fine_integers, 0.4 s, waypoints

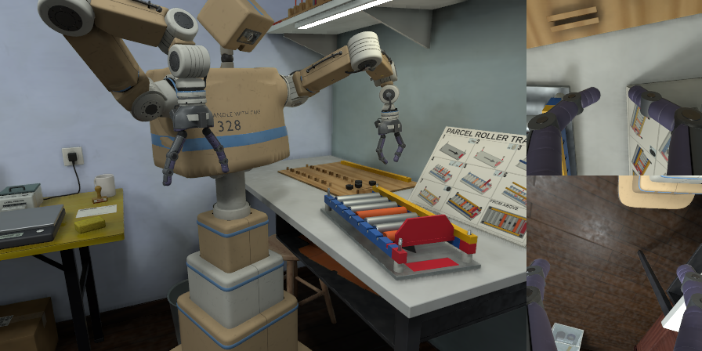R 270 -277 245, 0 0 -100, 0 100 0, 126, tips 0 -74 146, 0 74 147. L 284 524 151, 4 7 -100, 39 92 8, 28, tips 0 23 146, 0 -22 146. Base. Camera 947 -674 428, -73 64 -24, 66 75 -3
26973,-27681,24518,-14,-31410,-60,12610,0,-7440,14611,0,7366,14673,28403,52439,15107,6173,30485,1172,2809,0,2273,14554,0,-2196,14622,0,0,0

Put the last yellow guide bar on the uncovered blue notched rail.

26950,-27608,24541,-15,-31409,-30,12610,0,-7436,14613,0,7360,14675,18495,63375,15022,5311,30661,1971,2815,0,2332,14555,0,-2178,14633,3,-1,-2
